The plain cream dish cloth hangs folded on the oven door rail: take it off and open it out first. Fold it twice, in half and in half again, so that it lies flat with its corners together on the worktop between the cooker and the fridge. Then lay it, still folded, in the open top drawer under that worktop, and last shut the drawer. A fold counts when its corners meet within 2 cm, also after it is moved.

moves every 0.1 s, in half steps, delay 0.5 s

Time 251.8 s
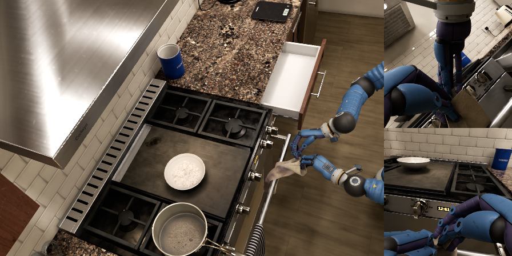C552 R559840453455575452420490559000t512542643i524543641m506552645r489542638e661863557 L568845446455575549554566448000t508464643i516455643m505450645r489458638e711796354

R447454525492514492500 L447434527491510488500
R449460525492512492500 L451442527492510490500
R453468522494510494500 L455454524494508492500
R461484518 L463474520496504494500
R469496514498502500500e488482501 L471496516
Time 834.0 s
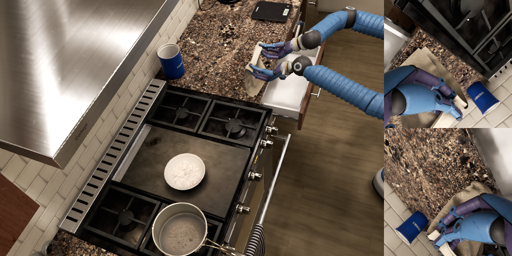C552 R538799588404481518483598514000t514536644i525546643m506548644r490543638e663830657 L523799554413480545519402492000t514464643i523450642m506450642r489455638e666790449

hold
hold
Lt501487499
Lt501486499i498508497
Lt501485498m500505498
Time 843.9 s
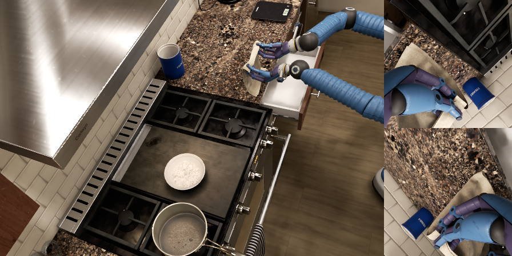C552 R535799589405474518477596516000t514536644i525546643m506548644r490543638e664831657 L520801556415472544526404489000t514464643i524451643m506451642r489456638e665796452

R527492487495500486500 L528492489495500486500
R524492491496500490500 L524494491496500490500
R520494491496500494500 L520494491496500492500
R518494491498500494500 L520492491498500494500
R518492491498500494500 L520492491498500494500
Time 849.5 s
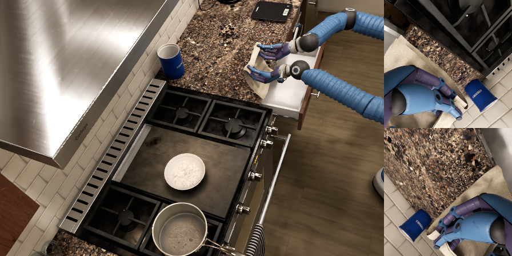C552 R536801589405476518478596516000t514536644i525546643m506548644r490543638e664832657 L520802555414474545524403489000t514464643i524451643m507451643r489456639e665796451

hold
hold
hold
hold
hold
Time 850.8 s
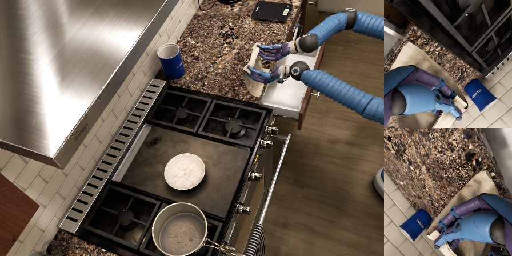C552 R535802589405475518478596516000t514536644i525546643m506548644r490543638e664833657 L520804556415473544525404489000t514464643i524451643m507450643r489456638e665797451

R498532502 L504530498500500502500e495550518
R498532502e508504506 L502530498e499540520
R498532502 L502530498
R502522502500500498500 L506522498500500498500
R504518500500500496500 L508520498498500496500
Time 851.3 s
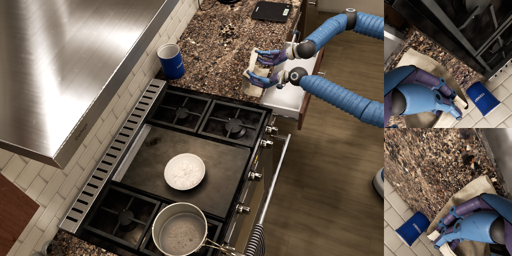C552 R533811590405473518476596517000t514536644i525546643m506548644r490543638e666834658 L519812556415471544526404488000t514464643i524451643m507450643r489456639e664802452

R506514498498500494500 L508514496498500494500
R506516498498500494500 L508514496498500494500
R506516498498500494500 L508516496498500494500
R506514498498500494500 L508514496498500494500
R504506500498500496500 L506506498498500496500
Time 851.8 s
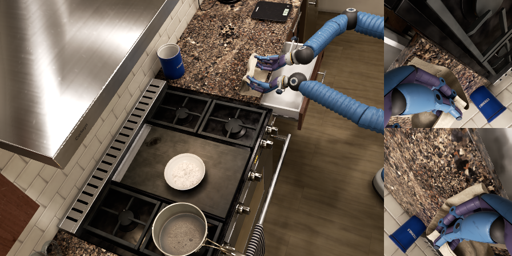C552 R532820590405474518477596517000t514536644i525546643m506548644r490543638e668835659 L519821556415472544526404489000t514464643i524451643m507450643r489456639e664809452

hold
hold
hold
R510498496493502488500 L512500493496500490500
R516502493487504479500 L518506491491502482500
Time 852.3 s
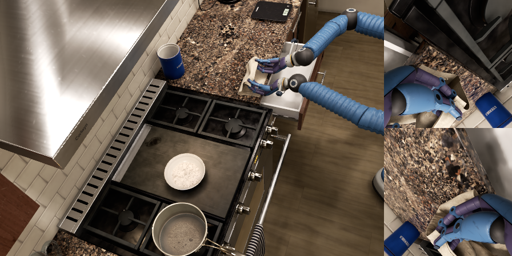C552 R533826590404479518482597515000t514536644i525546643m506548644r490543638e668836660 L520826556413478545521403491000t514464643i524451643m507450643r489456639e663810451

R518502491485506477500 L520506491491504478500
R518506493485506477500 L520506493491504478500
R516504497487504479500 L518504495491504482500
R514504497491502482500 L516504497493502486500
R512502497493500486500 L514504495495500488500
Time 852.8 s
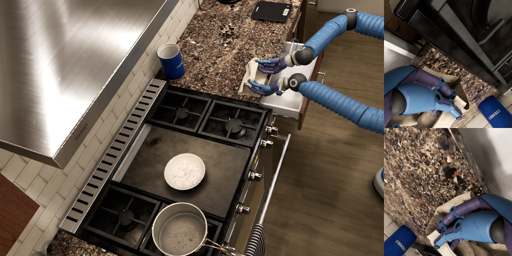C552 R533827590403483519485598512000t514536644i525546643m506548644r490543638e668836659 L520827556413481545518402493000t514464643i524451643m507450643r489456639e664810451

R512502497493500486500 L514504495495500488500
R512502497493502486500 L514502495495500488500
R512504497493502484500 L514504495495500488500
R512504497493500484500 L514504495495500488500m499509496
R512502497493500486500 L514504495495500488500
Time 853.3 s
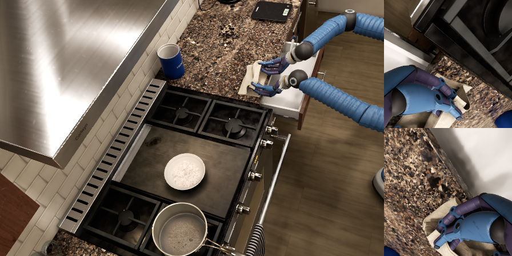C552 R537831589403507524507600500000t514536644i525546643m506548644r490543638e665835657 L524831555412501548500400500000t514464643i524451643m507450643r489456639e664807451

R512502497493500486500 L514504495496500490500
R512502497493500486500 L514504497496500490500
hold
Lt503477496i497513494m500508496
Lt502480497i497511495m500507497
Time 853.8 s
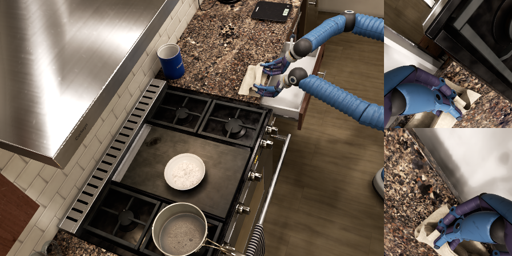C552 R540833588405520523519598495000t514536644i525546643m506548644r490543638e664835656 L527834554413511548490401504000t514464643i524451643m506450643r489456639e664806452

Lt502488499i498508497m500505498
L504492498
R500484500507498512500 L498480498502500508500
R496470500515496525500 L492468498507498518500
R496464498517496531500 L492462498509496522500t502486499
R498462498515496531500 L494458496509496520500t502483498i497509496m499506497
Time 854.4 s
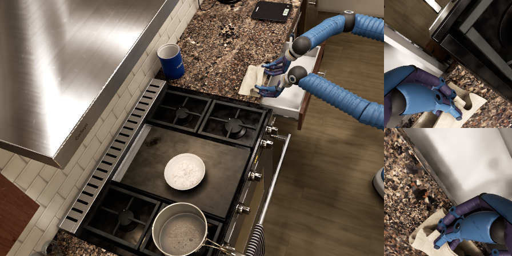C552 R541835588407529522528596491000t514536644i525545643m506548644r490543638e663835655 L529836554414518547483402507000t514464643i524451643m506450643r489456639e664806453

R500456496513496523500 L496454496507498516500t502481497i497510495
R504448496509498516500 L498448496507498512500t502478497i497512495m500507497
R506442496504498510500 L502442496504500510500t503476496i497513494m500508496
R508438496502498508500 L506440496502500508500t503473495i497514493
R510438496502500506500 L508440496502500506500
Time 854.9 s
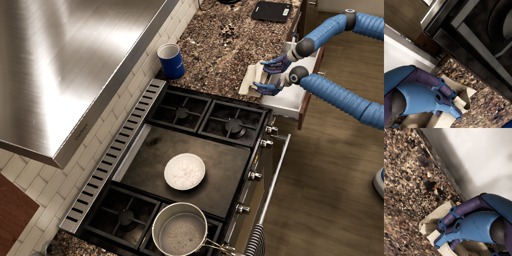C552 R540830588403513522513599499000t514536644i525546643m506548644r490543638e665835657 L527830554412508547493400503000t514464643i524451643m506451643r489456638e664804451

R510438496502500506500 L508440494502500506500
R512438493 L510440494502500504500
R514438493 L514440491
R518440493498500496500 L518442491498500496500
R520440491498500492500 L520444491498500492500t503476496i497513494
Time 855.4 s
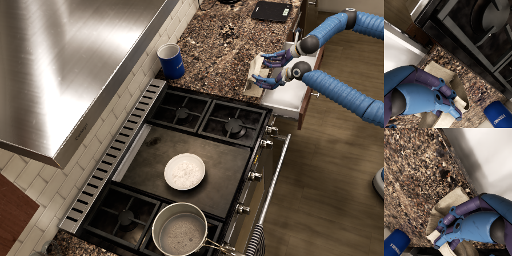C552 R540814587402497520498600507000t514536644i525546643m506548644r490543638e665833658 L526815553411496545504400499000t514464643i523451643m506451643r489457638e664799448

R522442491496502492500 L522442491498500490500t503473495i497514493
R524444489496502492500 L524446489496500490500
R526448489496500490500 L528450489496500490500e507472514
R530452489496500490500e483486487 L529456487496502490500m500509496e504474506
R531466487498502492500 L531466485496502492500
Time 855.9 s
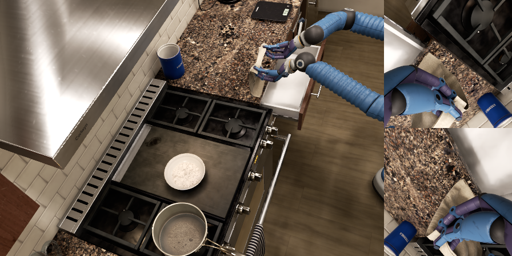C552 R543799585402497520499600507000t514536644i525546643m506548644r490543638e661830655 L528800552411496545504400498000t514464643i523451643m506451643r489457638e665792446

R533472484498502494500 L535474484498500494500
R537482484498500494500 L537482482498500494500
R537486484498500494500 L537486482498500494500e507478484
R533494484498500496500 L535494484498500494500e509470488
R529502487498500496500 L531502487498500494500e506482492
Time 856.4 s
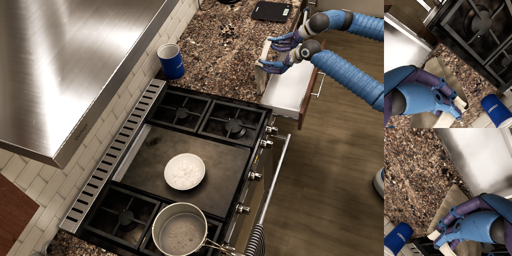C552 R550787583402507521508600503000t514536644i525546643m506548644r490543638e655827649 L534788549411505546495400502000t514464643i525452643m506451643r489456638e667782445

R524512491498500496500 L524516489498500494500
R518520493498502496500 L518522491498500496500
R514526493498502496500 L514528493498500496500
R512528495 L512528493
R506530498 L506530498
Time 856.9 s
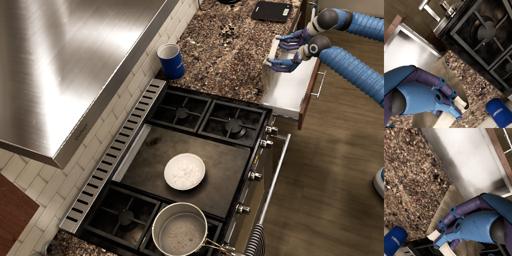C552 R558785579403512521513599501000t514536644i525546643m506548644r490543638e653825647 L543786545411511545490401504000t514464643i525452643m506451643r489456639e670774437

R498530502500500502500 L500532500t502481497i496510495m499507496
R494530504 L494532502502500502500t502478497i496511495
R490528504502498504500 L490530504502500504500t502486499i497508497m500506498
R484526507504498506500 L484526507502500506500t502484498i498509496m500506497e487542521
R478520511504498508500 L478522509504500508500t502486498e485548525
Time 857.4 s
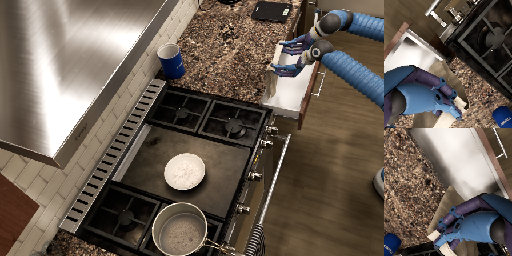C552 R562792577403515521515599499000t514536644i525546643m506548644r490543638e655827649 L546793544412514545487401506000t514464643i525452643m506451643r489456638e670774432

R471516513505500512500 L470516511505500512500t502487499i498508497m500505498
R467508516505500514500 L467508514505500514500t502485498i497509496m500506497
R465508518507498514500 L465508516507500516500t502482498i497510496
R463506518507498514500 L463506516507500516500t503479497i497511495m500507497
R469502515507498514500 L469504513507500514500t503477496i497512494m500508496
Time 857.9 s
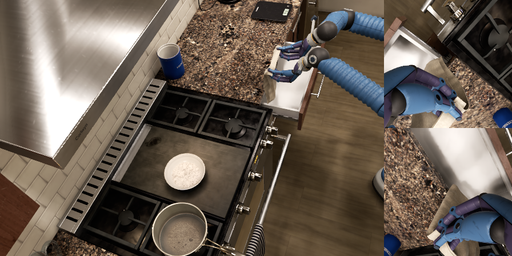C552 R558801579403511521512599501000t514536644i525546643m506548644r490543638e659829653 L543802545411511545490401504000t514464643i524451643m506451643r489457638e668780433

R474500511507498514500 L474500511507500512500t503474496i497514493
R480498509505500512500 L478498507507500512500t503473495m500509496
R482498509505500512500 L482498507505500512500
R480496509505498512500 L482498507505500512500
R480496509505498512500 L482498507505500512500
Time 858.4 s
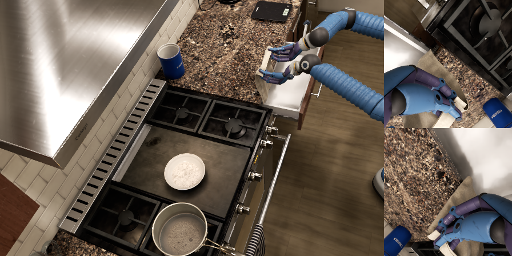C552 R548804583402499521500600506000t514536644i525546643m506548644r490543638e662830656 L533805550411497546503400499000t513464643i523452643m506451643r489457638e666788439

R480498509505500512500 L482498507505500512500
R482498509507500512500 L482498507505500512500
R482496509507498512500 L482498507507500512500
R482496509505498512500 L484498505507500512500
R490496504 L492498502
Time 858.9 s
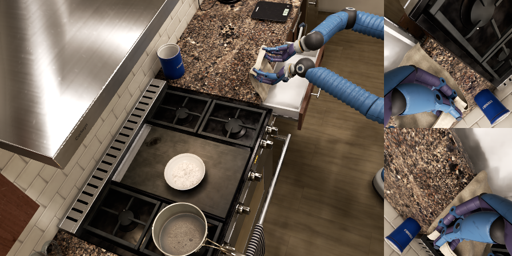C552 R541804586403487519489599511000t514536644i525546643m506548644r490543638e664831657 L526805553412486545513401494000t514464643i524452643m506451643r489456638e665792445

L500496500
hold
R504494500
hold
hold
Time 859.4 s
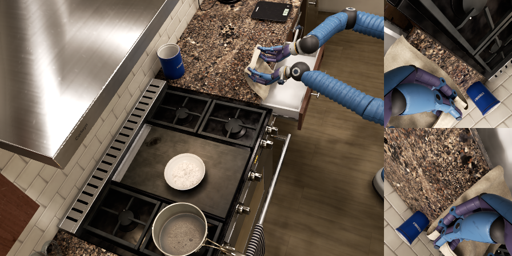C552 R536804589404477518479597515000t514536644i525546643m506548644r490543638e665832658 L520806555414475544523403490000t514464643i524452643m506451643r489456638e665797450

hold
R498504502502500504500 L502504498500500504500
R492514504502500506500 L500514500502500506500e497538520
R490522504502500506500 L498522502502500506500e495548524
R492524504 L498524500502500504500e497548522
R496524502 L500522498t503476496i496512494m499508496
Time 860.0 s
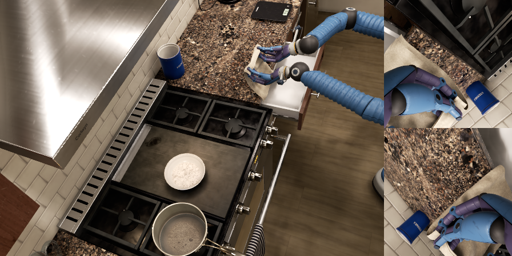C552 R536804589404476518479597515000t514536644i525546643m506548644r490543638e665832658 L520806555414475544523403490000t514464643i524452643m506451643r489456638e665797451

R500524500 L504524498t502484498i497509496m499506497
R502524500500500502500 L504524498t502482498
R502524500 L504522498t502487499i498507497m500505498
R502514500 L504514498t502486498i498508496
R502500500 Lt502483498i497509496m500506497
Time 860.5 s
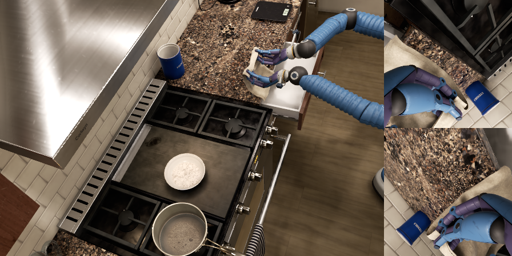C552 R533810590405473518476596517000t514536644i525546643m506548644r490543638e666834659 L519811556415471544527404488000t514464643i524452643m506451643r489456638e664804452

Lt503481497i497511495m500507496
Lt503478497i497512495m500508496
Lt503475496i497513494
R504500500500500498500 L506500498t503473495i496514493m500509495
R506510498500500496500 L506508496500500498500
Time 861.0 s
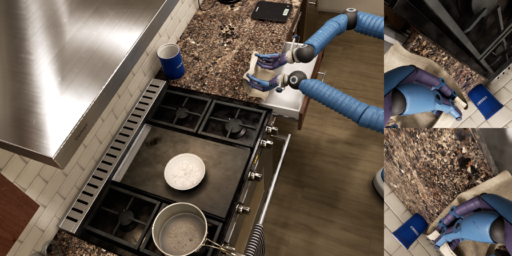C552 R533816590406472517475595517000t514536644i525546643m506548644r490543638e668835659 L519817556415471544527404488000t514464643i524451643m506451643r489456638e664809452

R508518498498500494500 L508516496498500494500
R508520496496500494500 L508520496496500492500
R508520496496500494500 L510522496496500492500
R510520496498500492500 L510520496498500492500
R512518495495502488500 L512518493496500490500
R514514493489504482500 L516516493493502484500
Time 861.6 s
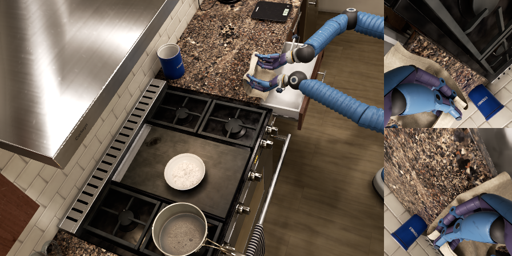C552 R533818590405474518476596517000t514536644i525546643m506548644r490543638e668835659 L519818556415471544526404488000t514463643i523452643m506450643r489456638e664809452

R518512493485504479500 L518514491491504480500
R520510493485504477500 L520512491489504478500
R520510493487504477500 L522510493491504478500
R518508493489502480500 L522506493493502482500m499509496
R518506493493502484500 L520506493493502484500
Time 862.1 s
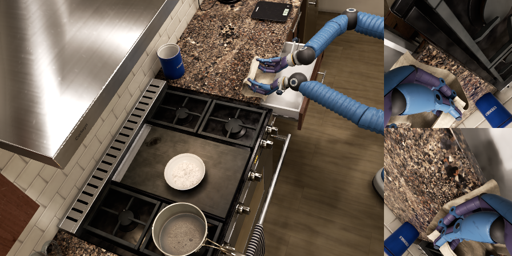C552 R535825589404482519484598513000t514536644i525546643m506548644r490543638e668836660 L520825555413480545519402492000t514463643i523451643m506450643r489456639e663810451

R518504495493502486500 L520504493493500486500
R518504493493500486500 L520504493493500486500
R518504493493500486500 L520504493493500486500
R520506493493500486500 L520506493495500486500
R518506493493500486500 L520506495495500486500
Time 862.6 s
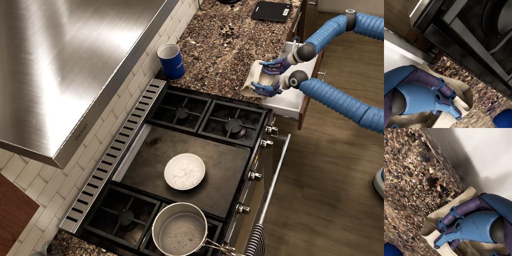C552 R539830588403502523503600502000t514536644i525546643m506548644r490543638e666836658 L524830554412498548502400499000t514463643i523451643m506450643r489456639e663808449

R518504495493500484500 L518506495493500486500
R518504495493500484500 L518504493493502486500t503475496
R516504495495502488500 L518504493495502488500t503483498i498510496m500507497
R510500496498502494500 L512500495498500494500t503486498i498509496m500506497
R504496498
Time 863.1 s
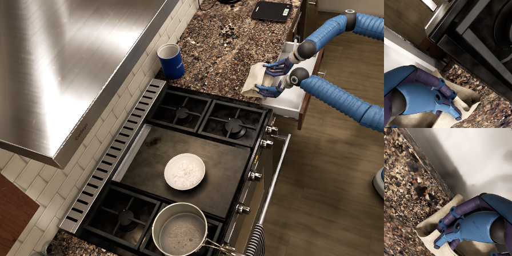C552 R543833586404516523516599496000t514536644i525546643m506548644r490543638e665836657 L528833553413512548489401505000t513463643i523451643m506450643r489456639e664806449

Lt502488499i498507497m500505498
hold
hold
Lt502487499
hold
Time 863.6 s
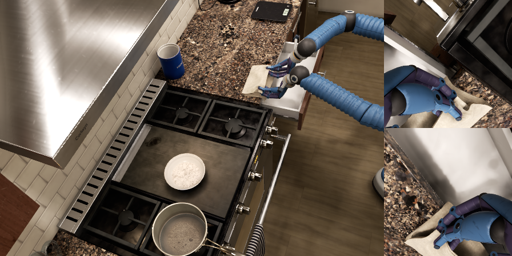C552 R547837585407529523528596491000t514536644i525546643m506548644r490543638e664836656 L532837551415524547477403510000t514464643i524451643m506450643r489457638e664805450

L504496498
R508498498 L508498496500500498500
R512502495500500498500 L510500494498500496500
R512502495498500496500 L512502493498500496500
R512502495 L512502495498500496500t502485498i498508496m500506497
R512502495 L512502493498500496500t503483498i498510496m500507497
R512502495500500498500 L512500493498500496500t503480497i497511495
R512502493498500496500 L512500493500500496500t503477496i497512494m500508496
R512500493 L510500494500500496500t503474496i496513494m500509496
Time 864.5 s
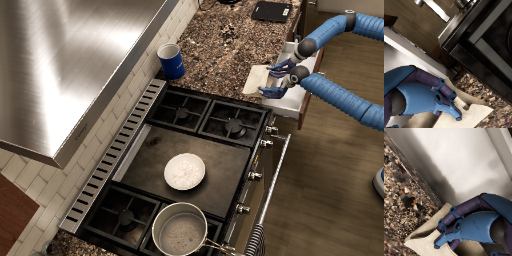C552 R548837585407530523528595491000t514536644i525546643m506548644r490543638e664836657 L533837551416526547476403510000t513464643i523451643m506450643r489457638e664805449

hold
R504496500 L504496498t502482498i497510496m499507497
Lt502488499i498507497m499505498
hold
hold
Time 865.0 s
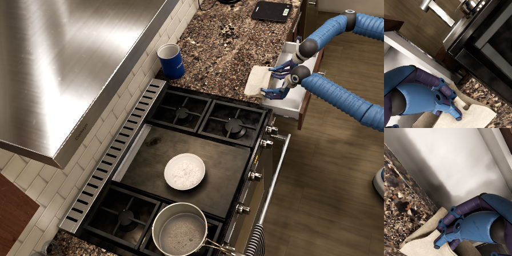C552 R550839584408533522531594489000t514536644i525546643m506548644r490543638e665836657 L536839550417530546472405512000t514464643i524452643m506451643r489457638e664805448

R504498498 L504498498
R506500498 L506500498
R508500498 L506502498
R508500498 L504500498500500498500
R508500498500500498500 L504500498
R506500498 L506502500
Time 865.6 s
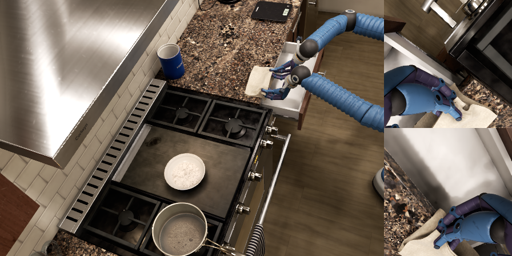C552 R551839583408533522531594489000t514536644i525546643m506548644r490543638e665836657 L536840550417531546471405513000t513464643i523451643m506451643r489457638e664805448

R506500498 L506502498
R508502498 L504500498
L504498498
hold
hold
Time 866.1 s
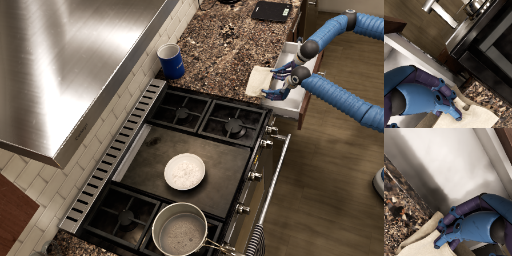C552 R552841583408534522532594489000t514536644i525546643m506548644r490543638e666836658 L536841550417532546470405513000t513464643i523451643m506451643r489457638e664805448

hold
R502492500t503525496i495487494 L502494498
R500490500t502517498i496491496m500493496r500501500 L502492500t502492499i499505497m500504498r500499499
R500488500t502503500i498501498m500500497r500507500 L502490500t502501501i500499499m500499499r500492499
R500488500t502500500i499502499m500500498r500506500 L502490500t502502500m500500499r500493499
R500488500t502495500i499505499m500503498r500508499 L500490500t501506501i500496500m500497499r501492500
R500488500t502497500i499502499m500500498r500503500 L500490500t501504500i500498499m500498499r500497500
